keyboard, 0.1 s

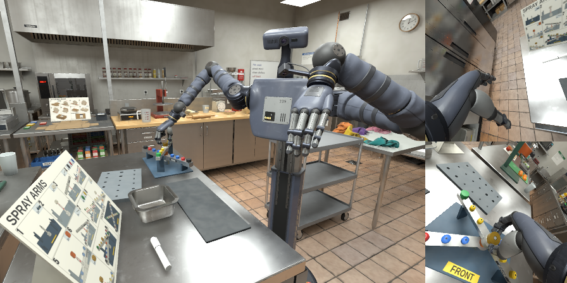R -273 355 1283, 1 100 0, -88 1 -47, 27, tips 15 25 124, 23 67 125, 6 67 125, -10 43 56, -22 42 51. L 206 143 519, 0 100 0, 60 0 80, 96, tips 15 12 123, 21 -106 124, 4 -106 125, -13 -107 122, -28 -104 102. Base. Camera 1392, 0 26 97, 100 -1 0

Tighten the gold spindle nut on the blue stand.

R> r1 e2 x15
